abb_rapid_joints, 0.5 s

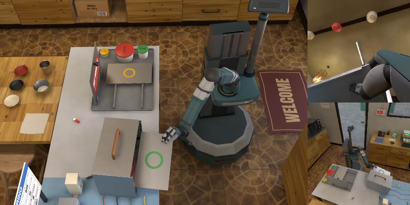R joints 46 39 98 -94 8, 555 -487 159, 74 -65 18, -20 4 98, 0, tips 14 34 123, 20 45 124, 3 49 125. Torso joints 339. Base. Camera 1502 -611 1775, -60 5 -80, 12 99 -3
MoveAbsJ [46.2,39.0,97.7,-94.1,8.4], vmax, fine, tool0;
g_MoveTo 0.0;
Set_thumb [13.8,34.0,123.3];
Set_index [20.4,45.1,123.7];
Set_middle [3.3,49.2,125.0];
Set_torso [338.9];
Set_base [0.0,0.0,0.0];

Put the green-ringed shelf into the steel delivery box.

MoveAbsJ [48.8,40.2,93.7,-89.6,11.3], vmax, fine, tool0;
Set_thumb [18.4,57.8,114.0];
Set_index [18.6,26.3,112.9];
Set_middle [4.9,41.6,120.2];
Set_base [-0.1,0.0,0.0];
